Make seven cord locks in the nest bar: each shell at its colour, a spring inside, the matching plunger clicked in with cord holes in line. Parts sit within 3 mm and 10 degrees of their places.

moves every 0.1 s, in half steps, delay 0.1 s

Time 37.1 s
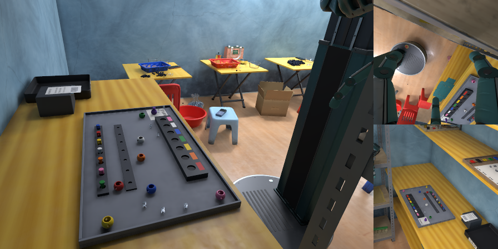C527 R596544357500600500403500478148t500416653i573542653m427542653e594491417

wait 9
R498500501
R489500499499502503500t500506500i495497500m505497500
R472498499497508503500t500512500i490494500m510494500
R437494500491518510500i490494500m510494500
R399492502486528515500t500509500i491495500m509495500
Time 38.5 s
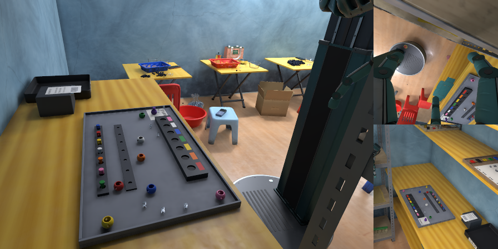C527 R592544357498600498402498482135t500424653i565538653m435538653e591492419

R374488509484534520500t500506500i491495500m509495500
R364484516484538522500t500505500i491495500m509495500
R369482525484536522500t500505500i491495500m509495500
R385480528486532522500t500507500i491495500m509495500
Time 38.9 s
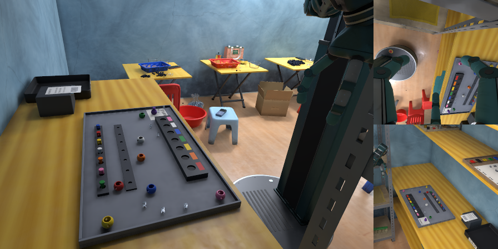C527 R565541359482598489402483509113t500433653i555532653m445532653e584495427

R424486524492522515500t500508500i490495500m509495500
R460492513496512508500t500508500i490494500m510494500
R487496504499506504500t500508500i490494500m510494500
Rt500508500i490494500m510494500
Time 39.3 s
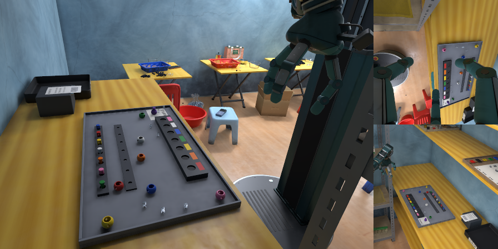C527 R550539363472595487406475524090t500442653i544525653m456526653e581496430

Rt500508500i490494500m510494500
Rt500508500i489494500m511494500
Rt500511500i489494500m511494500
Rt500512500i489493500m511494500
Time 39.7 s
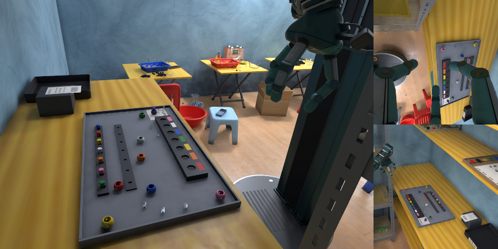C527 R550538363471595487406474524065t500452653i532519653m468519653e581496430

Rt500512500i490494500m510494500
Rt500513499i495497499m505497499
Rt500513499i496498499m504498499
Rt500502499i497498499m503498499
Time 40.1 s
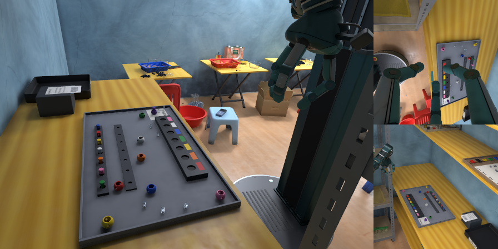C527 R550538363471595487406474524040t500467653i522513653m478513653e581496430

Rt500503498i491495497m509495497
Rt500502500i499500500m501499500
Rt500503501
hold
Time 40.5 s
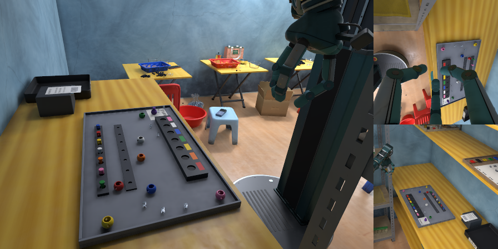C527 R550538363471595487406474524029t500472651i517510651m482510651e581496430

R497502503t500504501
R491504510500504500500t500504498i495497498m505497498
R473508532499516498500t500502500i501500501m499500501
R447516568499534496500t500501500i501501501m499501501
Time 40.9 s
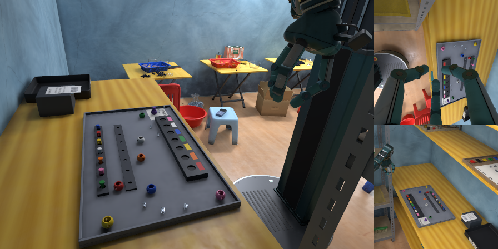C527 R548539364471595488407474526027t500476652i518511651m482510651e581498432

R424524614497554492500
R409532663497574491500
R416532697496588489500
R442528710496596487500
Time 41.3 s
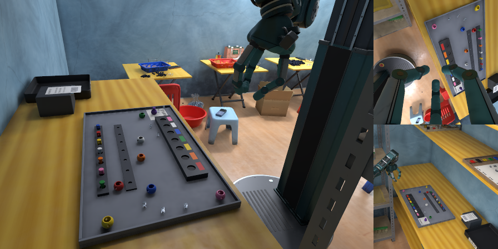C527 R532545393474597499427481565030t500476652i520512653m480512653e580506452

R471524710493600485500
R502516700491600486500
R530508682491598486500
R549502659489592487500
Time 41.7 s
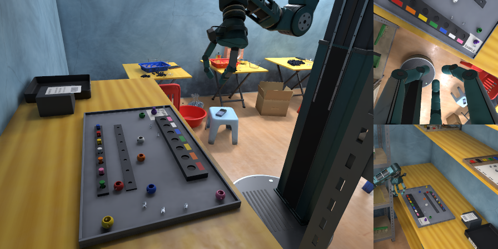C527 R528549437488599506488492599030t500476652i520512653m480512653e594512471

R557496626488582489500
R553492590491566492500
R539492554494546494500
R522496527499526496500
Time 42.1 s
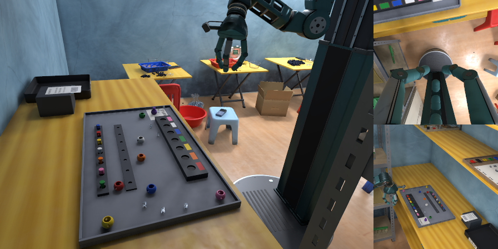C527 R539548461498600501542500591030t500476652i520512653m480512653e610513474

R508498510502512499500
R501500504
R501500502500500500500
hold
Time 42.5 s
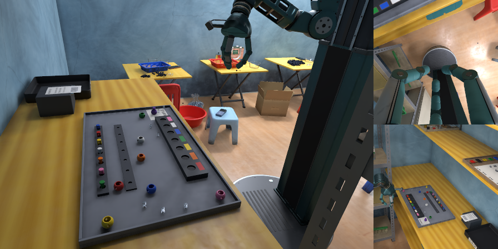C527 R541548463499600500550500587030t500476652i520512653m480512653e612513474

R500500500
B502500502
B511500509
B524500519
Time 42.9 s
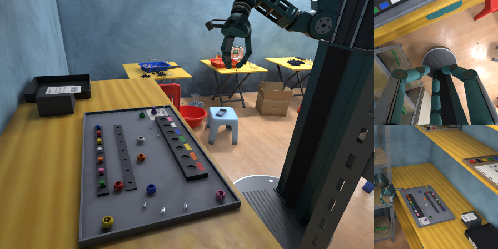C527 R541547463499600500549500587030t500476652i520512653m480512653e610513473

B537501530
B548502539
R490504495 B556502545
B561503548
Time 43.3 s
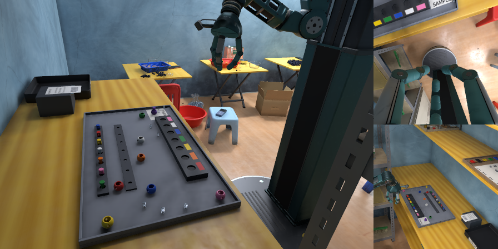C527 R526547451499600500541501591030t500476652i520512653m480512653e592513466

B563503551
B562503549
B558503545
B552502541
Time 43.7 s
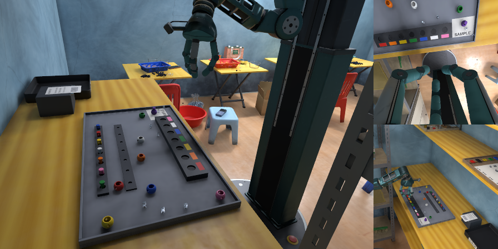C527 R505548428499600500526500596030t500476652i520512653m480512653e569513453

B543502533
B531501524
B518501514
hold
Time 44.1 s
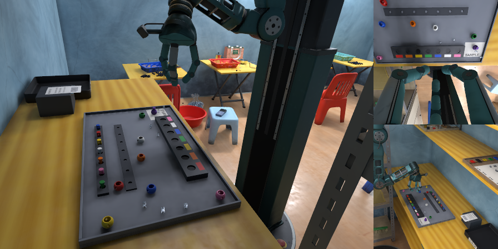C527 R494548411500600500517500598030t500476652i520512653m480512653e557513445

R506496506
hold
hold
hold
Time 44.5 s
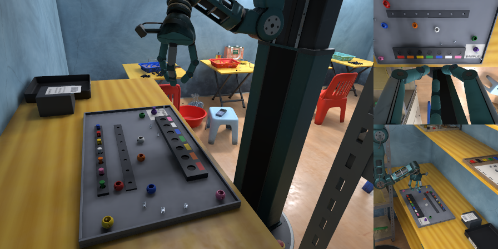C527 R495547412499600500517500599030t500476652i520512653m480512653e557513445

R497502497
hold
hold
hold
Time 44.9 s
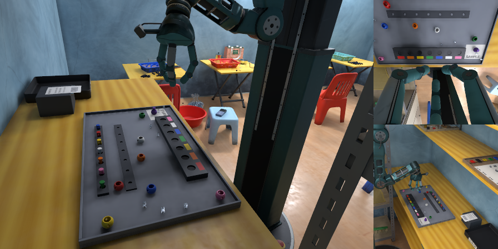C527 R494548411499600500517500599030t500476652i520512653m480512653e557513445

hold
R493506498 B500500500
R483514493
R460530488
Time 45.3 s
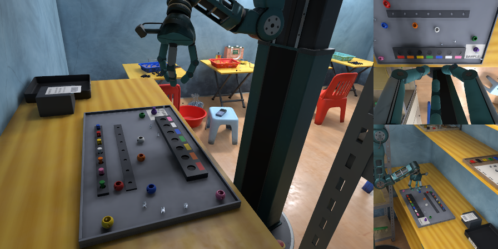C527 R493548411499600500517500599030t500476652i520512653m480512653e556513445

R437546483
R421558478
R416566476500500500500
R430570481
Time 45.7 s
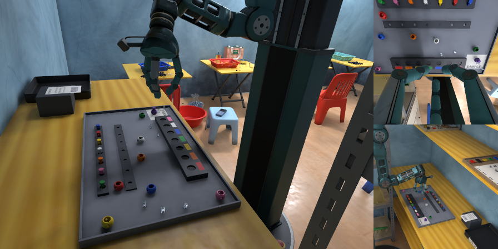C527 R479559407500600500517500599030t500476652i520512653m480512653e543513441

R453570486500500500500
R477568493
R493566498
R500562500
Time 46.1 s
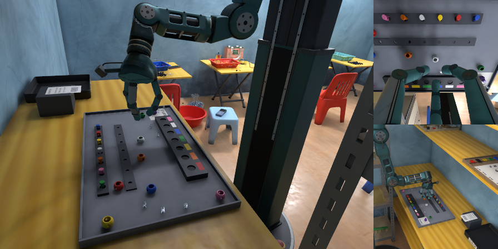C527 R471574405501600500517499599030t500476652i520512653m480512653e536512440

R500556500
R500536500
R500518500
R500506500
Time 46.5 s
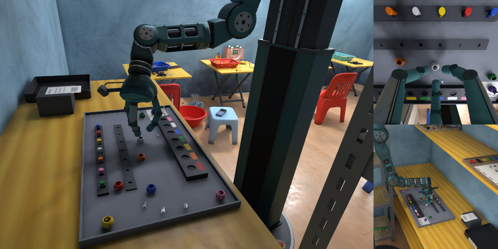C527 R470584405500600500517500599030t500476652i520512653m480512653e535511439

hold
hold
hold
hold
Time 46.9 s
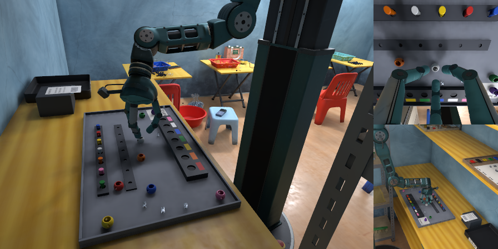C527 R471585405500600500517500599030t500476652i520512653m480512653e535511439

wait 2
R497502499
R497506497
R497514497
R497520499
